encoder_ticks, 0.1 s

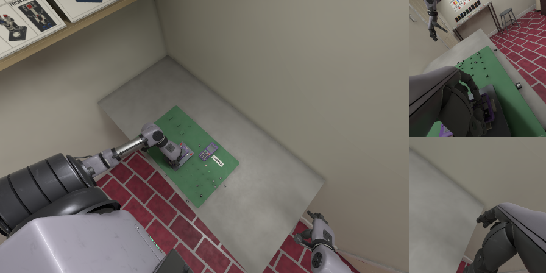R joints -9 36 105 -151 56 -170, 428 -319 131, 0 0 -100, 100 0 0, 96, tips 15 -12 123, 26 105 124, 5 106 125, -16 106 122, -40 102 103. L joints -24 32 105 71 -73 -83, 236 311 30, -5 -6 -100, -15 99 -5, 7, tips 15 -31 107, 22 -62 110, 5 -43 74, -11 -40 66, -27 -38 59. Torso joints 621. Base. Head 45 68. Camera 201 40 889, 27 27 -92, 70 -71 0
1942,2455,3241,330,2690,119,96,15,-12,123,26,105,124,5,106,125,-16,106,122,-40,102,103,1773,2415,3241,2856,1217,1107,7,15,-31,107,22,-62,110,5,-43,74,-11,-40,66,-27,-38,59,621,0,0,2048,2554,2818

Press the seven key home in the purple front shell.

1941,2458,3241,331,2690,119,96,15,-12,123,26,105,124,5,106,125,-16,106,122,-40,102,103,1778,2405,3228,2850,1215,1097,7,16,-31,109,22,-62,110,5,-43,74,-11,-40,65,-27,-38,59,620,0,0,2048,2554,2818
